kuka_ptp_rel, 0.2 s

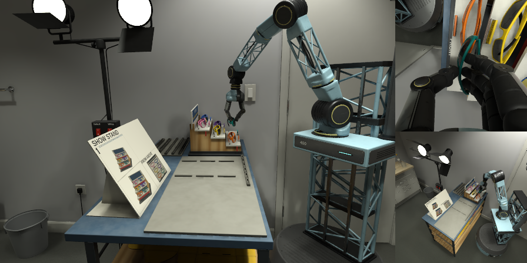R joints 22 23 -59 117 27 51 -66, 245 -515 192, 4 -3 -100, 87 -49 5, 2, tips 0 -16 176, 30 13 178, 0 10 178, -30 12 179. Torso joints 442. Base. Camera 1189 709 452, -47 -85 -22, -87 49 -3

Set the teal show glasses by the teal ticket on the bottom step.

PTP_REL {A1 6.51, A2 3.69, A3 2.04, A4 -2.40, A5 3.26, A6 0.21, A7 -2.39}
GRIP(0.0)
